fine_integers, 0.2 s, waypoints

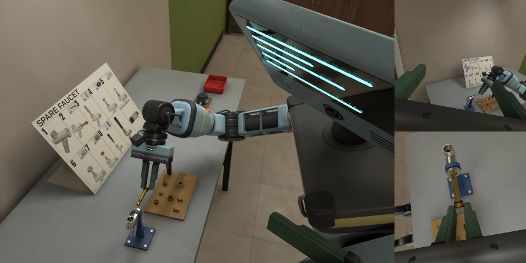R 524 -95 134, 7 56 -82, 99 -13 0, 14. L 284 326 538, 80 -60 -7, -60 -79 -14, 110. Base. Camera 309 472 795, 10 -78 -62, -99 -14 1
52380,-9548,13369,-20125,-17627,-6257,1374,28402,32638,53752,19216,-7972,18802,11000,0,0,0

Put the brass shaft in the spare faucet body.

52370,-9676,12029,-20074,-17521,-6213,790,28400,32631,53749,19216,-7972,18798,11000,-4,-5,0
